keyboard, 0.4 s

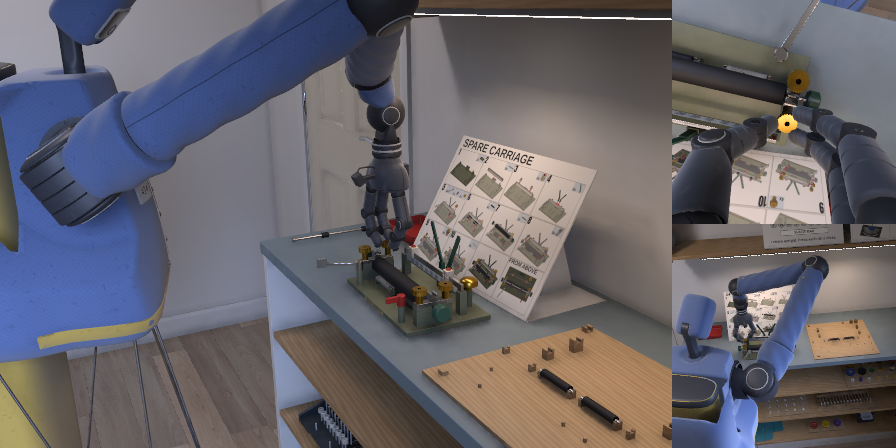R 87 502 1476, 0 100 1, -51 -1 86, 14, tips 0 -18 176, 15 19 178, -15 16 178. Base. Camera 597, -1 30 95, 100 5 0

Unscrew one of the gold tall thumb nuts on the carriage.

> d1 w1 q42 x14
